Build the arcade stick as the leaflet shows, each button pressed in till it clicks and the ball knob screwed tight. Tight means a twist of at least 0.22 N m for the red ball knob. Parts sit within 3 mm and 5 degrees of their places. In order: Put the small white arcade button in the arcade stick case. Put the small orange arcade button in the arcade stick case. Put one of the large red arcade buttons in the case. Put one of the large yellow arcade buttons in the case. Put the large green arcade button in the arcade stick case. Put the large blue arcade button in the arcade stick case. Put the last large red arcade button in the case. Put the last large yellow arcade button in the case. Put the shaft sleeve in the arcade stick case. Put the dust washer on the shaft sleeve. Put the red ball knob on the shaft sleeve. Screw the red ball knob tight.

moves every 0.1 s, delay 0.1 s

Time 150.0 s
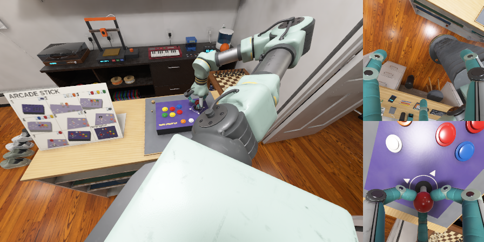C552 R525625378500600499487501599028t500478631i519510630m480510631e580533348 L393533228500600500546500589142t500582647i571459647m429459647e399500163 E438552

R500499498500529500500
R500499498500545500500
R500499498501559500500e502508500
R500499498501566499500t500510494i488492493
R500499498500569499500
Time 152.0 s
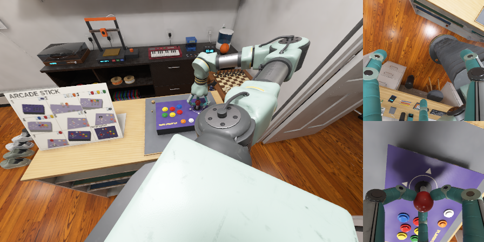C552 R525625378501600499481499402028t500478631i520510631m481510631e584544347 L393533228500600500546500589142t500582647i571459647m429459647e399500163 E438552

R500499498501569500500e502512499
R500499499501568500500
R500500499500569500500
R500500499500569500500
R500500498500569500500e501511500
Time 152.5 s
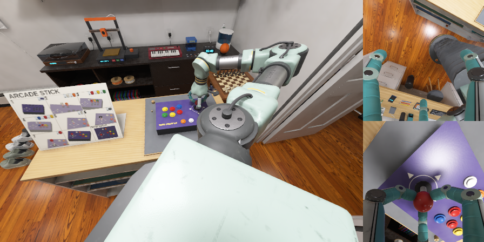C552 R525625378500600499411500453028t500478631i520510631m481510631e585547346 L393533228500600500546500589142t500582647i571459647m429459647e399500163 E438552

R500499498501568499500
R500499498501557499500
R500499498500536500500
R500499498500516500500
hold
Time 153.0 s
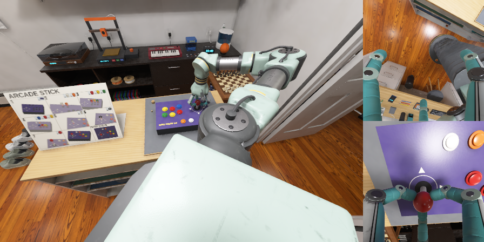C552 R525625378500600499412500547028t500478631i519510630m480509631e586550346 L393533228500600500546500589142t500582647i571459647m429459647e399500163 E438552

hold
hold
Rt500509496i491494496m511493493
R500500498500497500500t500503499i497498499m504497498
R500500498500495500500t500499500i501500500m499500500
R500500498500491500500t500498500i502501500m499501500
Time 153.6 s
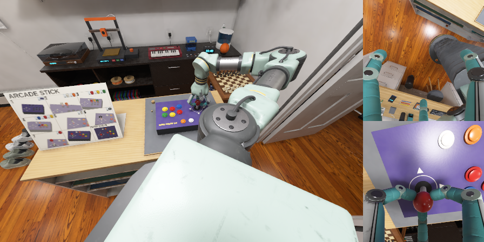C552 R525625378500600499414500550028t500477631i519510631m480509631e586550346 L393533228500600500546500589142t500582647i571459647m429459647e399500163 E438552

R501500498500482500500t500497500i503501500m498502500
R501499499500472500500t500497500i503502500m498502500e498498502
R501498499500457500500i502501500
R500498499501445500500
R500498499500437500500i501501500m499502500e497493503
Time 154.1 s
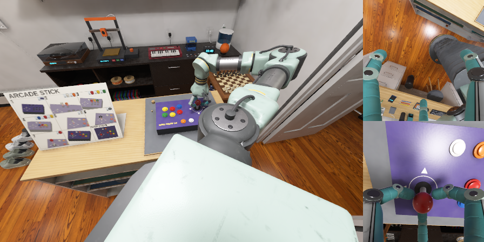C552 R525625378500600498403500522036t500473631i523512631m476511632e586549346 L393533228500600500546500589142t500582647i571459647m429459647e399500163 E438552

R500498498500434500500t500499501i501502501
R500498499500433501500
R501499499500432501500m500501501
R501499499500432500500i501501501m500501501e496493503
R501498499500432500500
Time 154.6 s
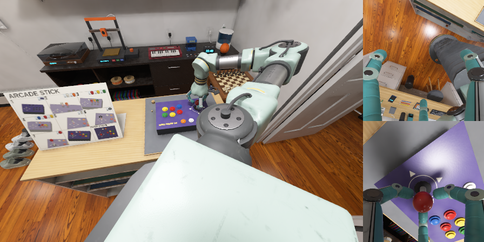C552 R525625378500600499425499434039t500472632i524514632m476513632e585546347 L393533228500600500546500589142t500582647i571459647m429459647e399500163 E438552

R500498499500432500500
R500498499500432500500e496495503
R500499498500433500500
R500499498500433501500
R501499498499433501500
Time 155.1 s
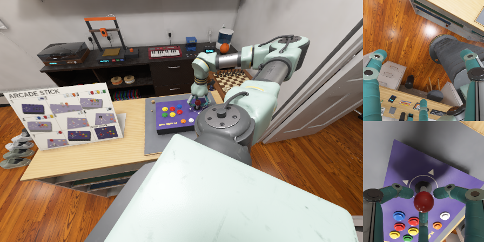C552 R525625378501600499514499401040t500472632i524514632m476514633e584543347 L393533228500600500546500589142t500582647i571459647m429459647e399500163 E438552

R501498499500432500500e497493502
R501498499500432500500
R500498499500432500500
R500498499500433500500e498495501
R500498499500433501500
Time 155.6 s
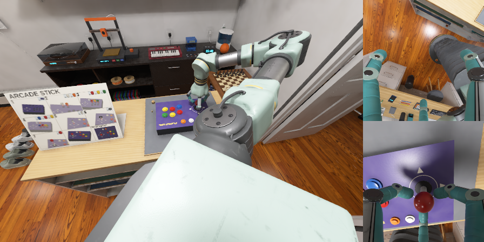C552 R525625378501600500590499457040t500472632i524514632m476514633e583540348 L393533228500600500546500589142t500582647i571459647m429459647e399500163 E438552

R501498499500433501500
R501498499500432500500
R501499498500432500500e498494501
R500499498500432500500
R500499498499433500500
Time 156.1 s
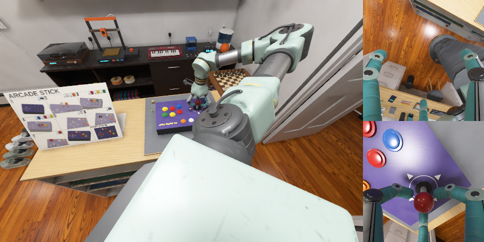C552 R525625378501600500586499551040t500472632i524514632m476514633e582536348 L393533228500600500546500589142t500582647i571459647m429459647e399499163 E438552

R501498499499433500500
R501498499500432500500e496495502
R501498499500432501500
R500498499500432501500
R500499499500436500500e497497502
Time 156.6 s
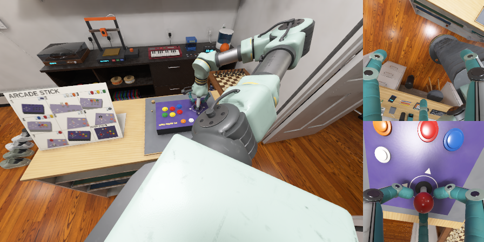C552 R525625378500600500505500600040t500472632i524514632m476514633e581533348 L393533228500600500546500589142t500582647i571459647m429459647e399500163 E438552

R500499499500454500500
hold
hold
hold
hold
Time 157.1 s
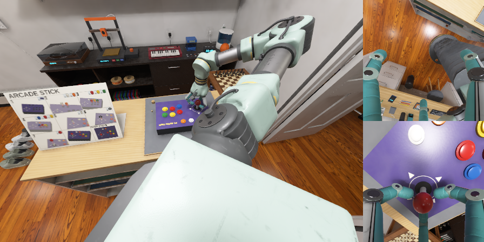C552 R525625378500600499448500585040t500472632i524514632m476514633e580532349 L393533228500600500546500589142t500582647i571459647m429459647e399500163 E438552

hold
R501497499t500505500i496498500m505497500
R502496499501500500500
R502496499501501500500t500504500i496498500
R501497498501503500500t500503500i496498500m503498499
R500498498500510500500t500501499i496498498m505497497
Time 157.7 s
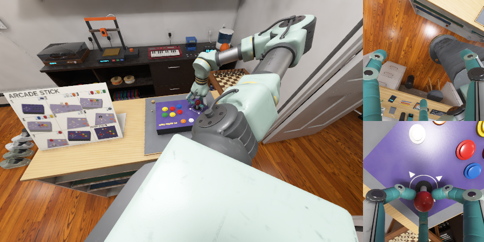C552 R526624378500600500448500585032t500476632i521512633m479512633e580532348 L393533228500600500546500589142t500582647i571459647m429459647e399500163 E438552

R500498498500520500500t500507495i488493492m513493491
R500498499500537500500t500513491i481489485m520488485
R500498498500553500500t500513492i481489485m520488485
R500497498500563500500i481490486e503508500
R500497498500567500500t500512493i482491487m518490487
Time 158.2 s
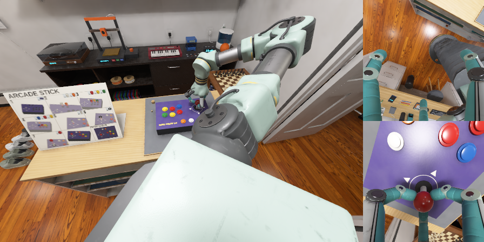C552 R526625378500600500492500600027t500478631i519510631m482510631e580532348 L393533228500600500546500589142t500582647i571459647m429459647e399500162 E438552

R500497498500569500500t500511493i482491488m517490488
R500497498501569500500t500510494i483492489m516490489
R500497498501569500500i484493490m515491490e503508499
R500497498501569500500t500509495i485493491m514491491
R500497499500569501500t500508495m513492491
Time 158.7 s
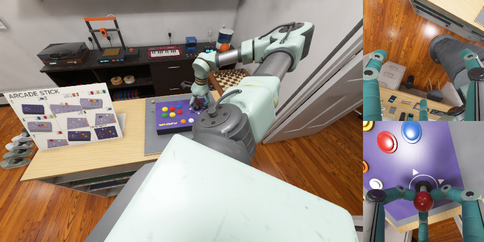C552 R526625378501600500579500561027t500478631i519511632m482511631e582535348 L393533228500600500546500589142t500582647i571459647m429459647e399500162 E438552

R500497499500569501500i486493491m513492492e503508499
R500497499500569501500i486494491
R500498499501569500500t500507496i487494492m512493493
R501498499501569500500e503509499
R501498499500569500500
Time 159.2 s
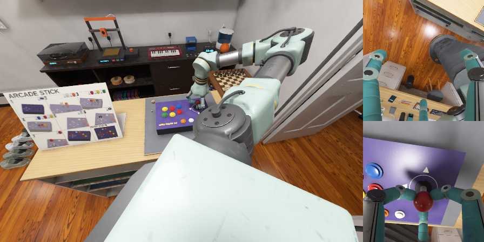C552 R525625378500600500594500466028t500478631i520510632m481511632e583538347 L393533228500600500546500589142t500582647i571459647m429459647e399500162 E438552

R501498499500569500500
R501498499500569500500i487495492m511493493
R501498499500569500500e501508500
R501498499500569500500
R501498499500570500500e503512499
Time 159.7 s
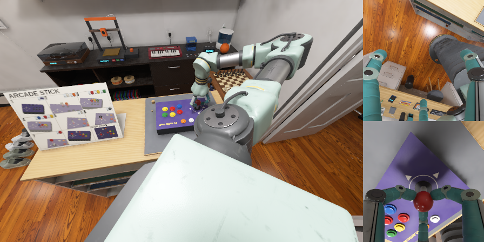C552 R526625378500600500522500403028t500478631i519511632m481510632e584541347 L393533228500600500546500589142t500582647i571459647m429459647e399500163 E438552

R501498499500569500500
R501498498500569500500
R501498498500569500500
R501498498500569500500e501511500
R501498498500569500500
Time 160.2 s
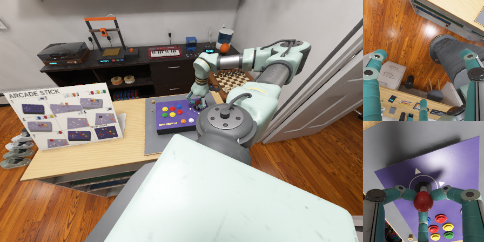C552 R526625378499600500430500429028t500478631i519511632m481510632e586545346 L393533228500600500546500589142t500582647i571459647m429459647e399500163 E438552

R501498498500569500500
R501498498500569500500
R501498498500569500500e500510501
R501498498500566500500
R501498498500547500500
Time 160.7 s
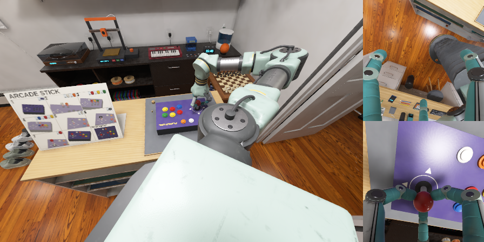C552 R526625378500600501401500511028t500478631i519511632m481510632e587549345 L393533228500600500546500589142t500582647i571459647m429459647e399500162 E438552

hold
R501498498499509500500i488493492m513493493
hold
hold
hold
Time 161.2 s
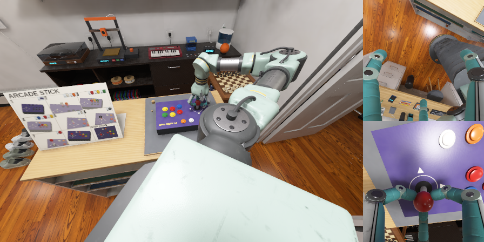C552 R526625378500600500414500551028t500478631i519511632m481511632e587551345 L393533228500600500546500589142t500582647i571459647m429459647e400500162 E438552

R501498498500498500500t500504498i493497496m506496497
R501498498500497500500t500499500i499500500m501500500
R501498498500495500500t500498500i501501500m499501500
R500498498500491500500t500497500i502501500m498501500
R500498498500483500500t500496500i503501500m497501500
R500498499500472500500m497501500
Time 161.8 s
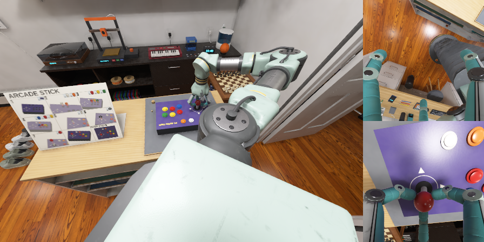C552 R526624378500600500412500547032t500476631i521513632m479512632e586551345 L393533228500600500546500589142t500582647i571459647m429459647e399500163 E438552

R500499499500457500500e499498502
R500498499500445501500i501501500m498501500
R500498499500437501500i501501500m499501500
R501498499500434500500t500499501i501501500
R501499499501432500500
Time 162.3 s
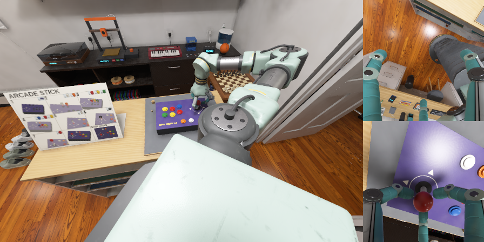C552 R526625378500600500401500487039t500472632i524514632m476513632e586549346 L393533228500600500546500589142t500582647i571459647m429459647e399500163 E438552

R500499499501432500500e496492503
R500498499500432500500
R500498498500433500500
R500498498500433500500e496493503
R500499499500432500500
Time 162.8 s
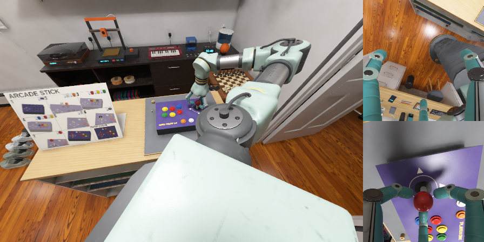C552 R526625378500600500456500410040t500471632i524514632m476514633e585544346 L393533228500600500546500589142t500582647i571459647m429459647e399500163 E438552

R500498499500432500500
R501498499500432500500e497494502
R501498498501433500500
R501498499501433500500
R501499499500433500500
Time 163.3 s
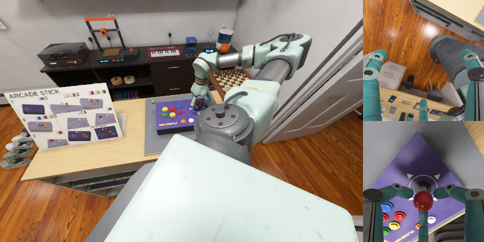C552 R526625378500600500551500414040t500471632i524514632m476514633e584541347 L393533228500600500546500589142t500582647i571459647m429459647e399500163 E438552

R500499499500432500500e497494502
R500499499500432500500
R500498499500432500500
R501498498500433500500e498495501
R501498498500433500500
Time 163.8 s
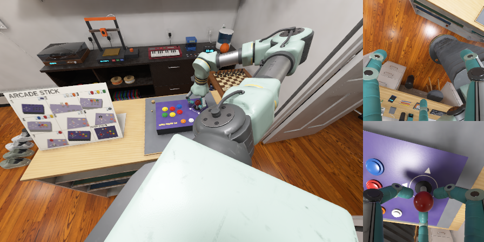C552 R526625378500600500600500495040t500471632i524514632m476514633e583538347 L393533228500600500546500589142t500582647i571459647m429459647e399500163 E438552

R501498498500432500500
R500498499500432500500
R500498499500432500500e497496502
R500499499500433500500
R500499499500433500500
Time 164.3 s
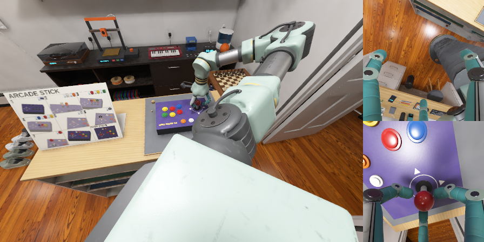C552 R526624378500600500567500574040t500471632i524514632m476514633e582535348 L393533228500600500546500589142t500582647i571459647m429459647e399499163 E438552

R500499499500432500500
R501498499500432500500
R501498499500436500500e496496502
R501498499500454500500
hold
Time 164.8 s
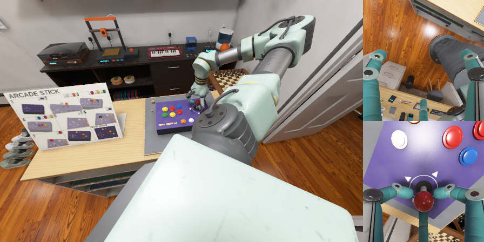C552 R526625378500600500476500597040t500471632i524514632m476514633e580532348 L393533228500600500546500589142t500582647i571459647m429459647e399500163 E438552

hold
R500499498
hold
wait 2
Rt500505500i497498500m504498500
R501498499t500506500i496497500
